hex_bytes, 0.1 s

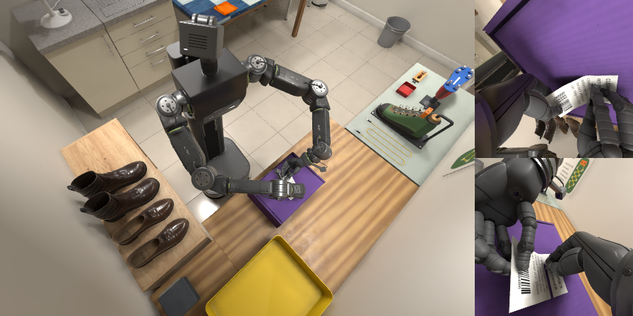R 286 959 298, 10 98 19, 99 -10 1, 0, tips 13 35 104, 18 43 106, 3 40 104, -11 41 101, -24 44 92. L 239 931 346, -65 24 -72, 34 -75 -56, 0, tips 13 -32 104, 18 -43 105, 4 -43 105, -10 -38 102, -23 -40 92. Base. Camera 1086, 1 90 43, 100 -2 0

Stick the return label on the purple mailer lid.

800800800800800800FFF800800800800800800800800800800800800800800800800800800800800800F627FF8158017FF7EE8018008008008007F07FF800800800800800800
